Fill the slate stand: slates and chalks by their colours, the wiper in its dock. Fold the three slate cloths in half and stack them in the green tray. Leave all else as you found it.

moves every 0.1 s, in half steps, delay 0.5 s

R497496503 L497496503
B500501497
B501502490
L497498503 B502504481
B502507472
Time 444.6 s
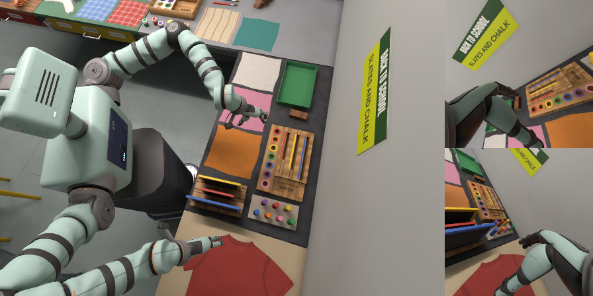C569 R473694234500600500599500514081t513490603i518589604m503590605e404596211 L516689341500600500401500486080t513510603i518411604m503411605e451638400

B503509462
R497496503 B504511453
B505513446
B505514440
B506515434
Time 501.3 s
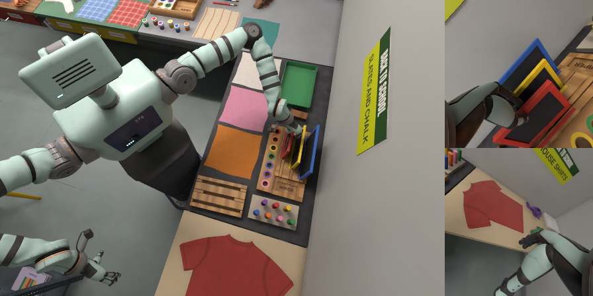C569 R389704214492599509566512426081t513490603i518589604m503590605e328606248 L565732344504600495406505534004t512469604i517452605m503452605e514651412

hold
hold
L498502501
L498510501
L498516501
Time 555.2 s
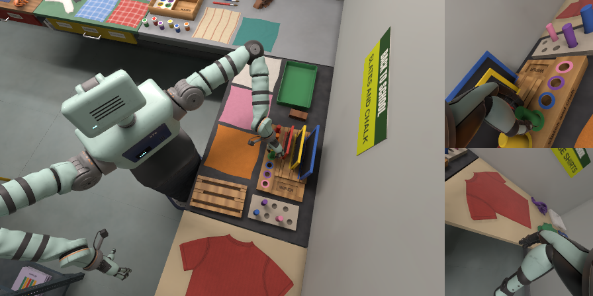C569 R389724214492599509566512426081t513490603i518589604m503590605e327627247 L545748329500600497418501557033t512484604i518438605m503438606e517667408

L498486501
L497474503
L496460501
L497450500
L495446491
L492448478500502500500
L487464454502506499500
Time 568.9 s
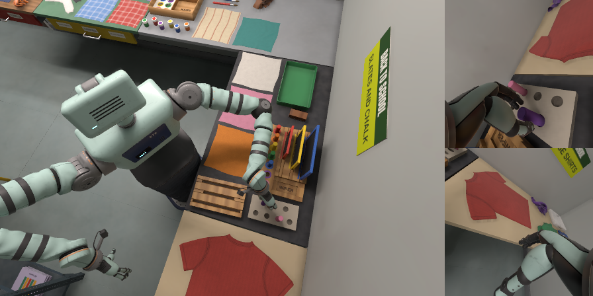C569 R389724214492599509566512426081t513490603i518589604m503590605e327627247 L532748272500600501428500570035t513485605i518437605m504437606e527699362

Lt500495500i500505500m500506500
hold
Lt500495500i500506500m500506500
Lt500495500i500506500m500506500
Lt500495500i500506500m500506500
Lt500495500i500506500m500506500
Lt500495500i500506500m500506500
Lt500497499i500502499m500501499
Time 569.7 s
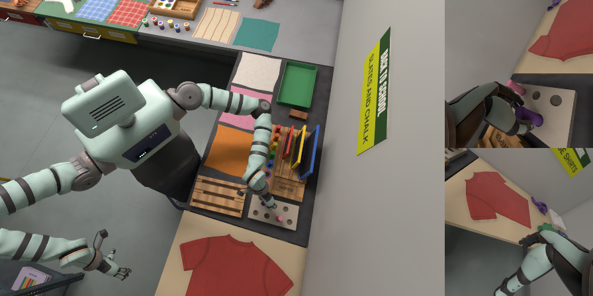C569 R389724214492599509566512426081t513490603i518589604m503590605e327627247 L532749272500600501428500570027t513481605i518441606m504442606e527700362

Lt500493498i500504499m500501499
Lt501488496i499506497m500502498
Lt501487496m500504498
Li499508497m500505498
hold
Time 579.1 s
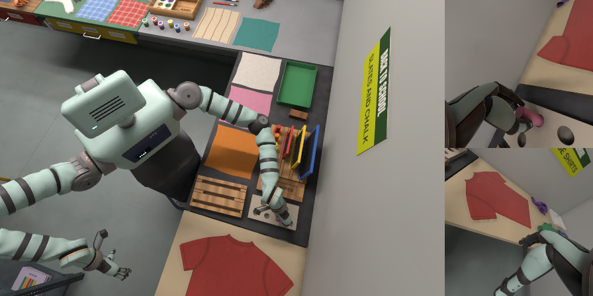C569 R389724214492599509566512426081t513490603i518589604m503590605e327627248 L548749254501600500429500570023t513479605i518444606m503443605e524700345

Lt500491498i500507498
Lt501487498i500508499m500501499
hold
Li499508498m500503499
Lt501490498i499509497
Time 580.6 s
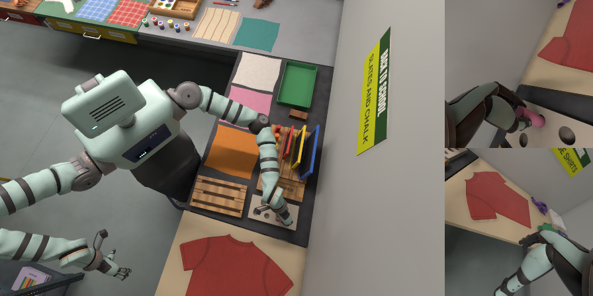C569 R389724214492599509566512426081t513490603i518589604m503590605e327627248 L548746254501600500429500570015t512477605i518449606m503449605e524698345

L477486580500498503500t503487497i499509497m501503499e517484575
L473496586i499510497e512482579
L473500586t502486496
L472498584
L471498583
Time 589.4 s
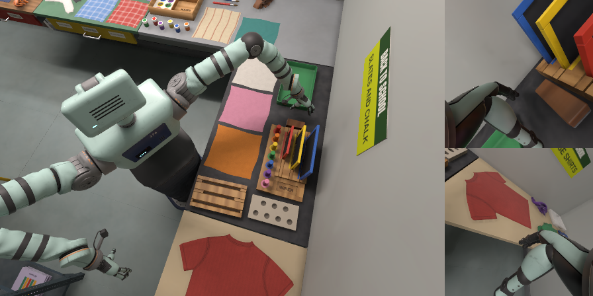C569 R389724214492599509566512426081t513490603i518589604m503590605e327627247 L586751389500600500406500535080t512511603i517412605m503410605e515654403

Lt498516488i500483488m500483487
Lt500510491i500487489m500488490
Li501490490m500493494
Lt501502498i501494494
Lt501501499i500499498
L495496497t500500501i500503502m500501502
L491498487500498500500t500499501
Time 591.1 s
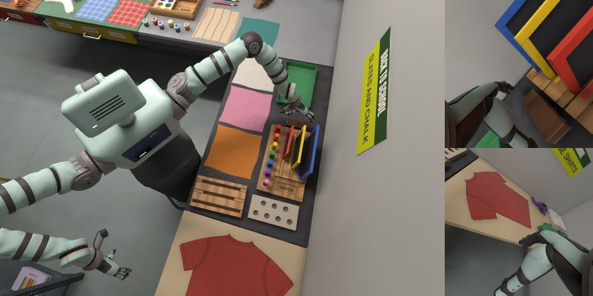C569 R389724214492599509566512426081t513490603i518589604m503590605e327627247 L581754378500600500405500531080t513527593i518396595m503396596e515655405

L498496501500498500500t500501499i500501500m500500501
Lt500499500i500501500m500501500
Lt500495503i500503501
Lt500492504i500505502m500503500
L500494503t500493504i500505503
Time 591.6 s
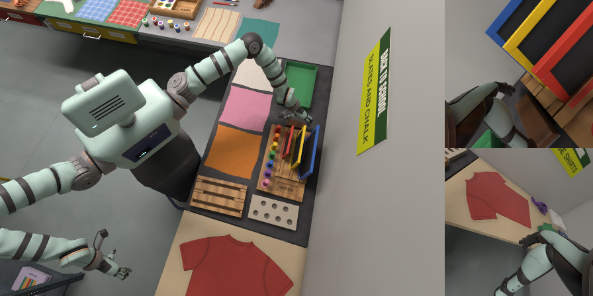C569 R389724214492599509566512426081t513490603i518589604m503590605e327627247 L580754375500600500405500531080t513523596i518399597m503399598e515655405

L501490507t500495503m500502501
L503486510500500497500t500505498i500495498m500497500
L505482512502498496500e495494504
L506480516503498495500e495492504
L510480518502498493500e493496511
L508482519502498496500e490498513
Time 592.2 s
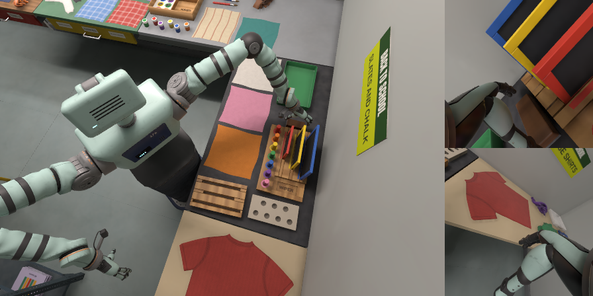C569 R389724214492599509566512426081t513490603i518589604m503590605e327627247 L581754375500600500405500530080t513517599i518405599m503401598e515655405

L506482519502496496500
L501488517
L498494513e492504512
L495498507500498500500e495510515
L493504501498498501500
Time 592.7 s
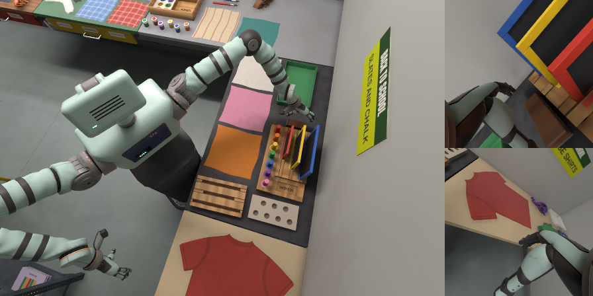C569 R389724214492599509566512426081t513490603i518589604m503590605e327627247 L583750379504600502404504528080t513522597i518399597m503398598e513654407

L490508495e499516511
L491510489498500504500e502514509
L491510484498502504500e505514506
L490508479498504504500e504510502
L489508478498504504500e507510499
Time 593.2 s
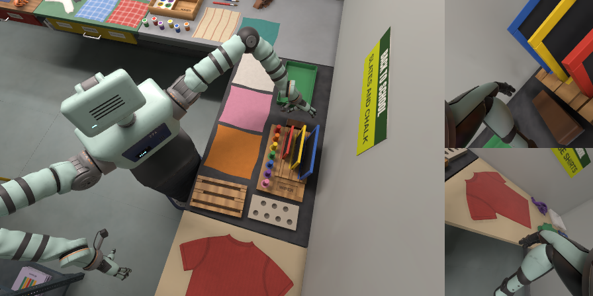C569 R389724214492599509566512426081t513490603i518589604m503590605e327627247 L584749382505600502404504526080t513522597i518399597m503398598e512655411

L490508482498504504500e507508496
L491502484
L492502488500502500500
L495500494500502500500
hold
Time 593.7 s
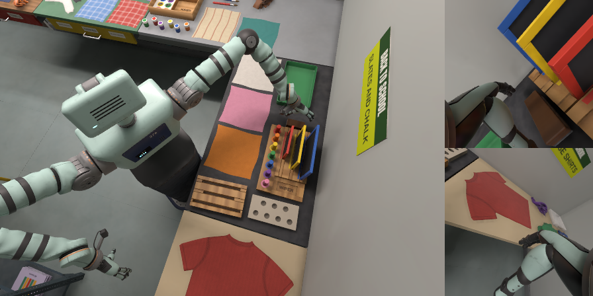C569 R389724214492599509566512426081t513490603i518589604m503590605e327627247 L582753378501600501404501528080t513522597i518399597m503398598e512659412

hold
hold
L498504501m500501500
L497512500t500499500i500501500
L497518500
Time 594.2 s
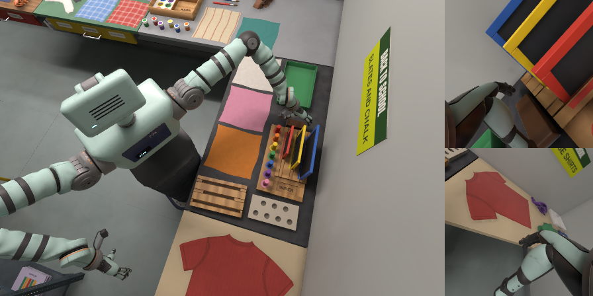C569 R389724214492599509566512426081t513490603i518589604m503590605e327627247 L580754375500600500405500530080t513522597i518399597m503398598e513660412

L498522501
L498520501t500496502i500502501m500501500
L498514501t500500501i500500501
Lt500498501i500499500
L497498500t500495502i500502501m500502501
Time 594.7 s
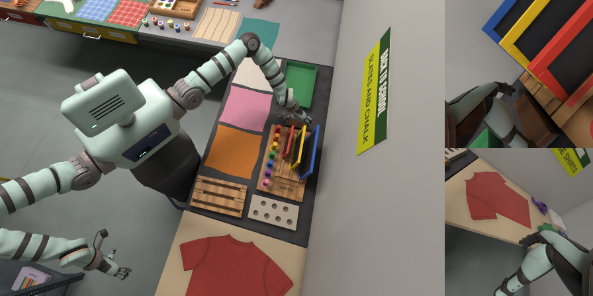C569 R389724214492599509566512426081t513490603i518589604m503590605e327627247 L580757375500600500405500530080t513522597i518400597m503399598e514662412

Lt500501500i501500500m500500501
Li500499500
Lt500501500i500501501m500501501
Lt500496502i500505503m500505503
Li500506504m500505503
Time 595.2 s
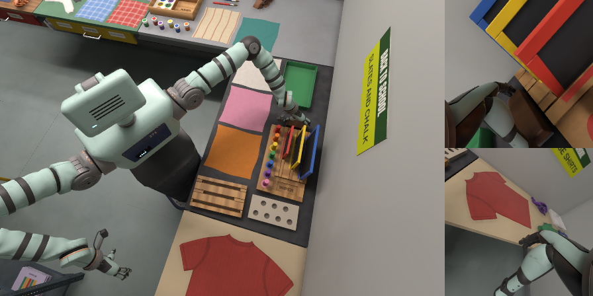C569 R389724214492599509566512426081t513490603i518589604m503590605e327627247 L580761375500600500405500530080t513519598i518401598m503400599e515666412

Li500505503m500505503
Li500506503m500505503
Li500507503m500505502
Lt500504498i500501501m500505502
Lm500505502
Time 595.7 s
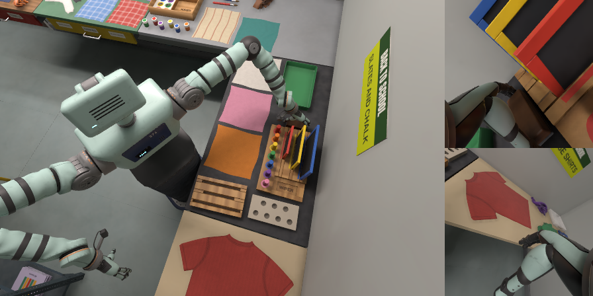C569 R389724214492599509566512426081t513490603i518589604m503590605e327627247 L580761375500600500405500530080t513517600i518404600m503404602e515666412

Lm500504501
Li500501500m500501500
Lt500494502i500507502m500502500
Lt500487505i500511504m500504501
Lt500483505i500513504m500506501
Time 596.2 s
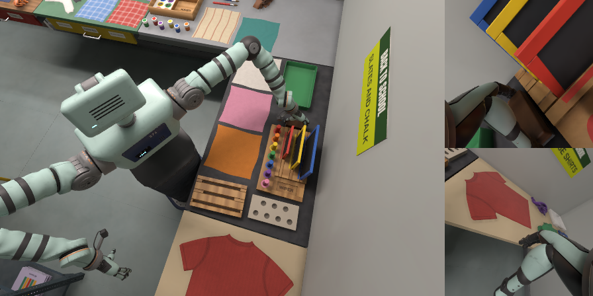C569 R389724214492599509566512426081t513490603i518589604m503590605e327627247 L580761375500600500405500530080t513518599i518407603m504411605e515666412

hold
Lt500485503i499513503m500506500
Lt500487503m500507500
hold
Lm500508501
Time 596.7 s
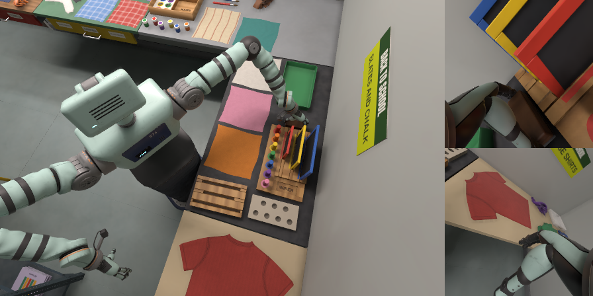C569 R389724214492599509566512426081t513490603i518589604m503590605e327627247 L580761375500600500405500530080t513515601i518410604m504413606e514665412

hold
L498498501
L498488501
L498478501
L498468501498500501500
L498460501
L497448500t499488502
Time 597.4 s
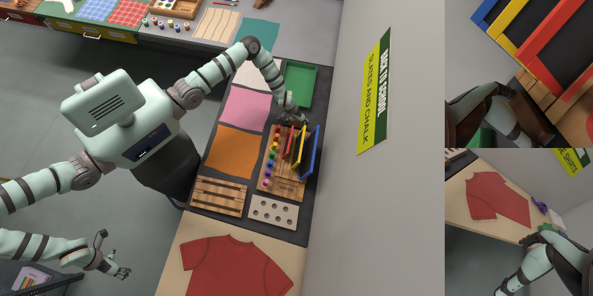C569 R389724214492599509566512426081t513490603i518589604m503590605e327627247 L580761375500600500405500530080t513513602i517411604m503413606e514665412

L497436500
L498424501
L498416501
L497410500t498490502i500514504
L497408500500500500500
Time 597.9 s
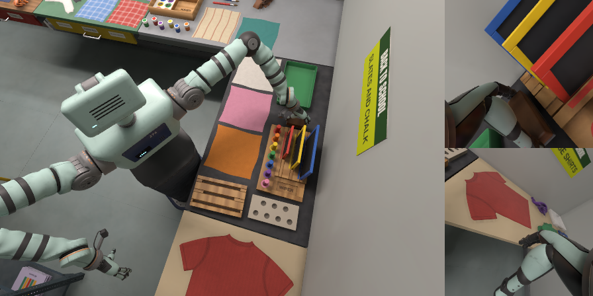C569 R389724214492599509566512426081t513490603i518589604m503590605e327627247 L580752375499600499405500530080t513513602i517411604m503413606e513658412

L498408501e468460506
L497410497
L494418484t499488503i499509502m501509500
L490430467t501490502i500503500m500503499
L485456442t501509499i500491498m500500499
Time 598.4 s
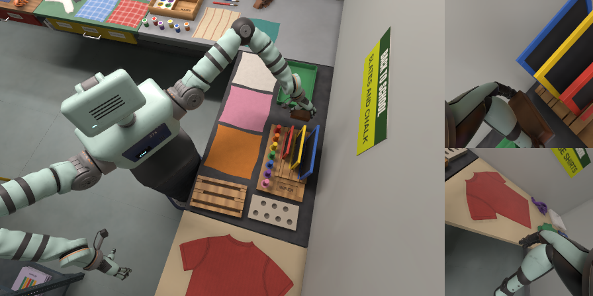C569 R389724214492599509566512426081t513490603i518589604m503590605e327627247 L580729375500600500405500530080t513513601i518411604m503413606e505643412

L483482428t501507500i501492498m500504500
L490494454t500501500m500505500
Lt500494501
Lt500494500i500501499m500505499
Lt500496500i500502499m500505500
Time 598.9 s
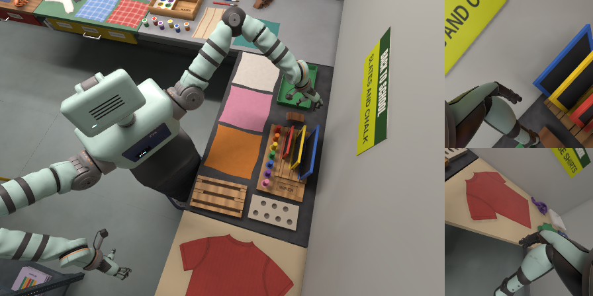C569 R389724214492599509566512426081t513490603i518589604m503590605e327627247 L578710367500600500405500530065t512501605i517425608m504421605e500637412

Lt500497500i500503500m500505500
Lt500496500i500504500m500505500
Lt500496500i500505500m500505500
Lt500496500m500505500
Lt500496500i500504500m500505500
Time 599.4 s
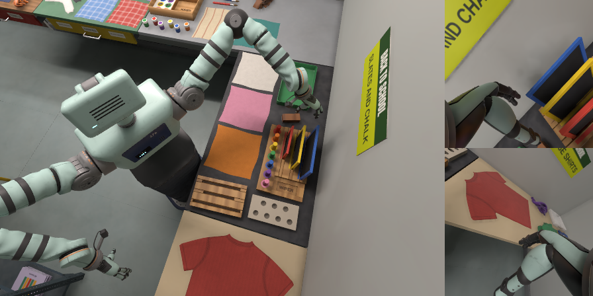C569 R389724214492599509566512426081t513490603i518589604m503590605e327627247 L577710361500600500405500530064t513501605i518420606m504428605e502638411

Lt500496500i500504500m500505500
Li500504500m500505500
Lt500496500i500504500m500505500
Lt500496500i500504500m500505500
Lt500496500i500505500m500505500
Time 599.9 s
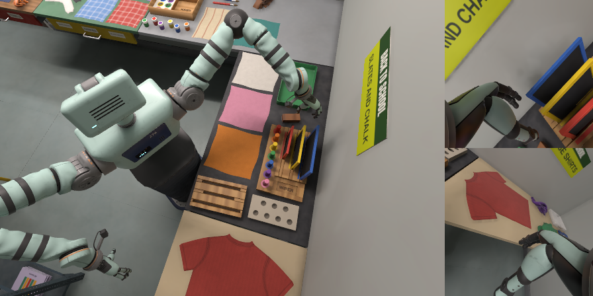C569 R389724214492599509566512426081t513490603i518589604m503590605e327627247 L577710361499600500405500530052t513496605i518425605m504436605e502638411

Lt500496500i500505500m500505500
Lt500495500i500505500m500505500
Lt500495500i500505500m500505500
Lt500495500i500506500m500505500
Lt500495500i500506500m500505500
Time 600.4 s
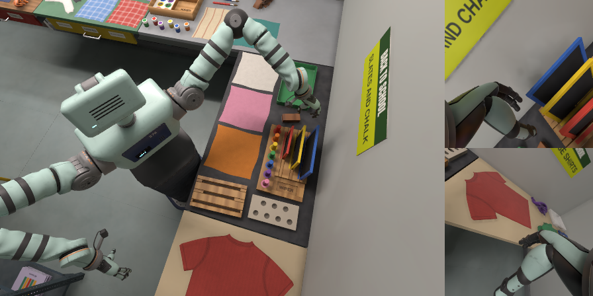C569 R389724214492599509566512426081t513490603i518589604m503590605e327627247 L577710361500600500405500530040t513490605i518432606m504443605e502638411

Lt500494500i500506500m500505500
Lt500494500i500506500m500505500
Lt500494500i500506500m500505500
Lt500494500i500506500m500505500
Lt500494500i500506500
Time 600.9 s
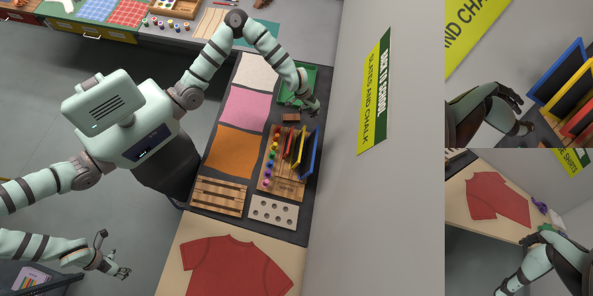C569 R389724214492599509566512426081t513490603i518589604m503590605e327627247 L577710361500600500405500530026t513484605i518440606m504451605e502638411

Lt500494500i500506500
Lt500494500i500506500
L497496500t500494500i500507500
L497496497t500494500i500506500 B500500501
L499496493t500494500i500505499 B500500503
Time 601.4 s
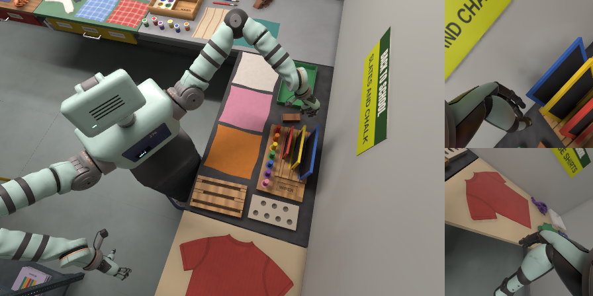C569 R389724214492599509566512426081t513490603i518589604m503590605e327627247 L577710361500600500405500530009t513475605i518449606m504458606e502638411

L500498487500502500500t500496498i500504498m500501499 B500501505
L497498481500504500500t501490496i499507497m500503498 B500501507
L499498477500504500500t501487495i499509497m500504498 B501501510
L499498472500504500500t500496499i499503499m500501500 B501501512
L499496464500506500500 B501502514
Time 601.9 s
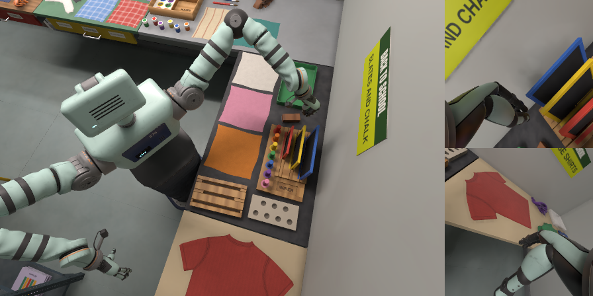C569 R390724214492599509566512426081t513490603i518589604m503590605e328627247 L577710361500600500405500530000t513467605i518457606m504458605e502638411

L498496460500508500500 B501502516
L498498457500508500500i500503499 B501502517
L498498454499506498500 B501502519
L498498452499508498500i500503499 B501502520
L499498446500510500500 B501503521
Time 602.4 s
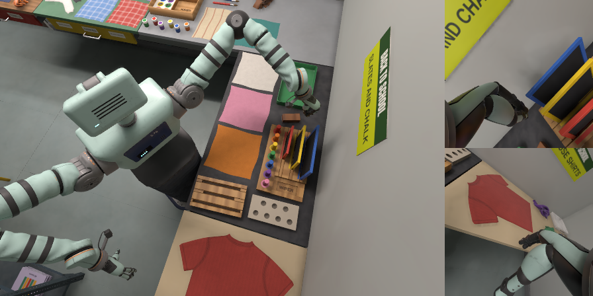C569 R396724214491599509569512429081t513490603i518589604m503590605e332627244 L577710361499600500405499530000t512465604i518458605m504459605e503643416

L497496444500508500500 B501503522
L499498443500508500500 B501503522
L499498443500510500500 B501503523
L498496442499510498500 B501502523
L498496442499510498500 B501502523
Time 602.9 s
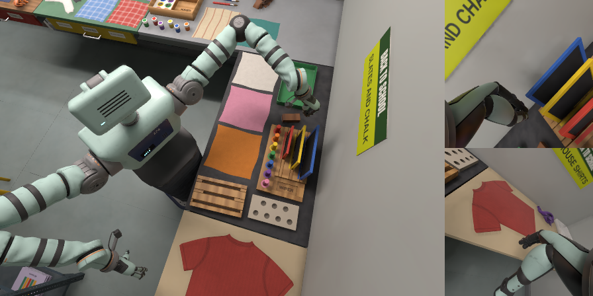C569 R406724215491599508574512434081t513490603i518589604m503590605e341627240 L577710361500600501405499530000t512465604i518458605m504459605e506654423

L496496443500508500500 B501503523
L497498444500508500500 B501503522
L500498448500510500500 B501502521
L500496450499508498500 B501502520
L497496453499508498500 B501503519
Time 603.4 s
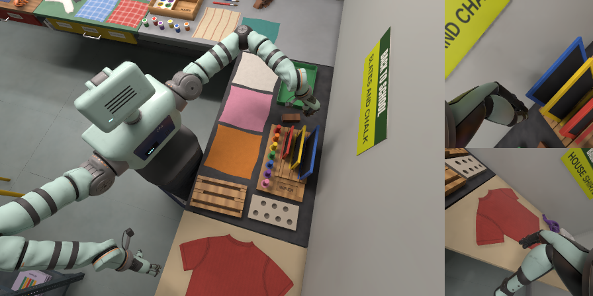C569 R419724216490599507580512441081t513490603i518589604m503590605e351627236 L577710361500600500405500530000t512465604i518458605m504459605e509668427

L496498456500508500500 B501502518
L499498462500506500500 B501502516
L497496466499504498500 B500502514
L498496470499504498500t500497498 B500501512
L496496477500504500500 B501501510
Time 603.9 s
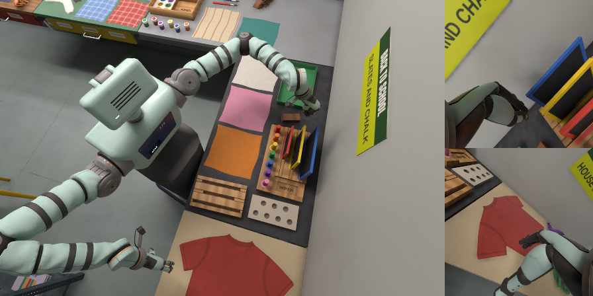C569 R430724219490599506584512448081t513490603i518589604m503590605e361627233 L577710361500600501405500530000t512465604i518458605m504459605e511675427

L497496481500504500500i500502499 B501501508
L500498484t501497499 B500501506
hold
L497496500
hold
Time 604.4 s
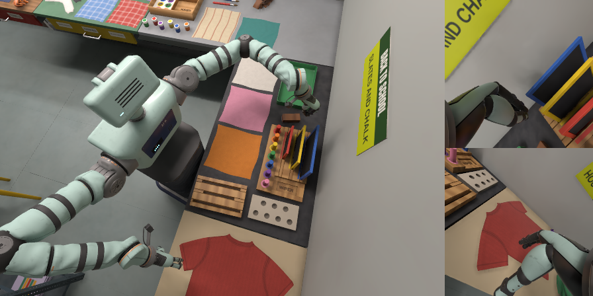C569 R437724221489599506587512452081t513490603i518589604m503590605e367627231 L577710362500600501404500530000t512466604i518458605m504459605e511678427

hold
hold
hold
Lt500504501i500493502m499496501
Lt500516503i501477504m499484504
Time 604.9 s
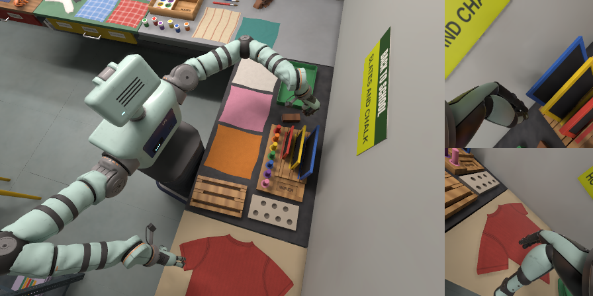C569 R438724221489599506588512453081t513490603i518589604m503590605e369627231 L577710362500600500404500530000t513466604i518458605m504459605e511679428

Lt499533502i501463501m499466503
Lt501537500i499464499m500459500
Lt501529498
Lt501518496i499485496
Li500493498m501491498
Li500496499
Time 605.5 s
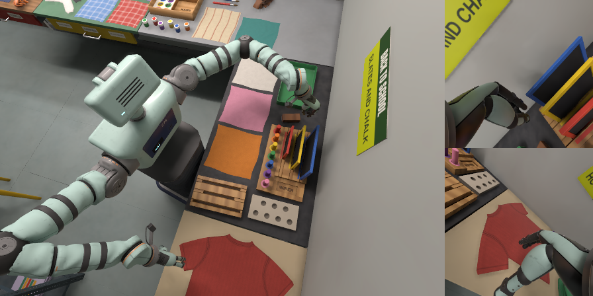C569 R438724221489599506587512453081t513490603i518589604m503590605e369627231 L577710361500600500404500530026t512480607i519438609m503444609e511679427

Lt500501500m500497499
L498498504502504499500t501501500
L497502508502510499500t500500501i500501500m500501499
L495504512502514499500
L495506515502518496500t499498501i500501501m500501500
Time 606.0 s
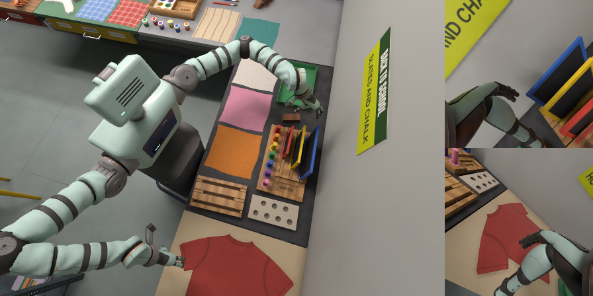C569 R438724221489599506587512453081t513490603i518589604m503590605e369627231 L577710361500600500404500530080t513510603i518411604m504412606e511679427

L494510521503524495500
L494510524505530496500t500498501i500502501m500502500
L492512525506532495500
L492514525505532493500t500498500i500501500m500503500
L494514526503532495500t500496501i500502500m500501500
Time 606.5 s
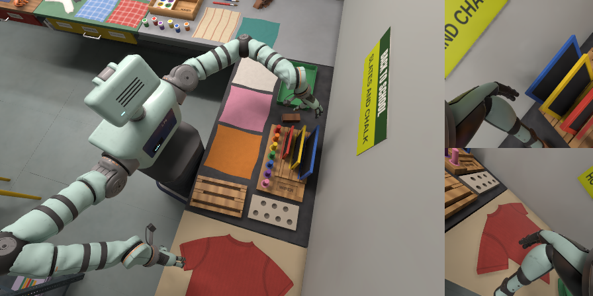C569 R438724221489599506588512453081t513490603i518589604m503590605e369627231 L577711364502600502408501540080t513510603i518412604m504412605e509679430

L494512526503532495500t500499500i500499500m500501500
L494512526506532495500t500499500i500501500m500501500
L492514525506532495500
L492514525506532495500t500495501i500505501m500502500
L494514526506532495500t499498500i500503500m500503500
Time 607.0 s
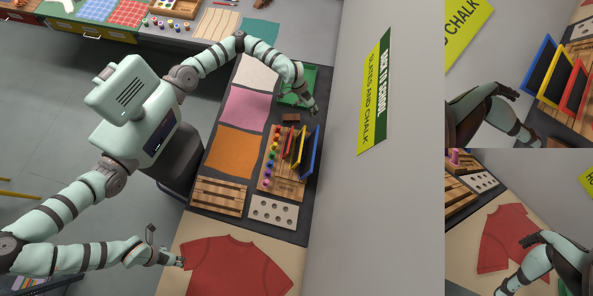C569 R438724221489599506588512453081t513490603i518589604m503590605e369627231 L576716370508600505424503565078t513506604i518415605m504414605e504680437

L492516525505532496500t500496500m500502500
L492516525503532495500t500502499i500498499
L494520524505532493500t499500500i500499500m500501500
L494526521505532493500t500494501i500504501m500504501
L494530518505532493500t500498500i500503500m500503500
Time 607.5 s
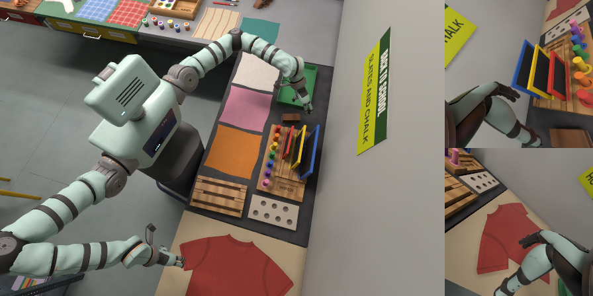C569 R438724221489599506588512453081t513490603i518589604m503590605e369627231 L575720378515599506448502585073t513503605i518418606m504416605e501681441

L495538515503532495500t500496500i500502500m500501500
L496550511503530495500t500503499i500498499
L495558507503528495500t500501500i500499500m499500500
L495562504502524496500t500496500i500503500m500503500
L497562503500516497500t500498500
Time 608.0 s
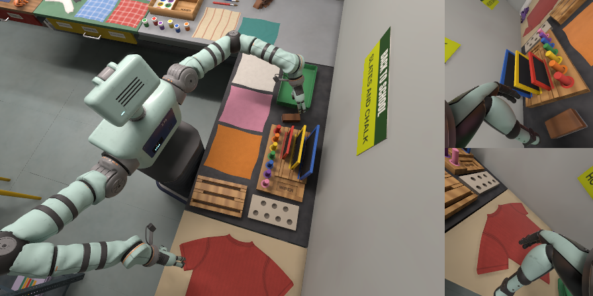C569 R438724221489599506588512453081t513490603i518589604m503590605e369627231 L574727383523597504477501597066t513499605i518421606m504420606e499687442

L498554501500508497500t500496500i500502500m500501500
L497544500t500501500m500501500
L497532500t500501500i500501500m500501500
L497520500i500501500
L497508500
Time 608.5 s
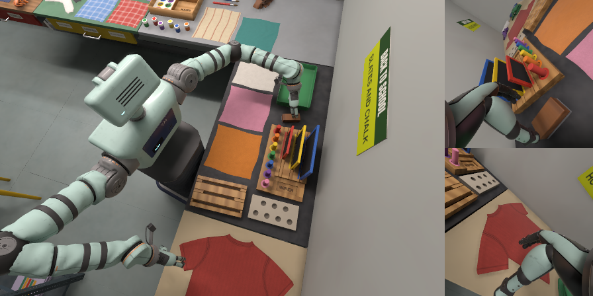C569 R438724221489599506588512453081t513490603i518589604m503590605e369627231 L573744385527596499501500600063t513498605i518422606m503422605e499698439

hold
hold
hold
hold
hold
